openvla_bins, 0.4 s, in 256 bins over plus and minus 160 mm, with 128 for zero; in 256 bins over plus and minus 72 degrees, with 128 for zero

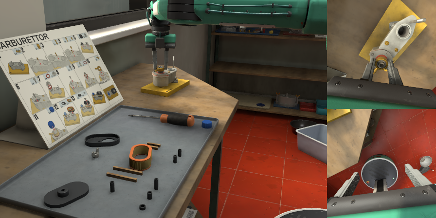R 335 -329 1328, -1 94 34, 60 -27 75, 110. L -12 -165 1324, -1 94 35, 100 3 -6, 30. Base. Camera 404, 1 -94 -34

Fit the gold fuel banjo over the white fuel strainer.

128 128 128 128 128 128 255 128 135 130 128 128 128 104 128 128 128
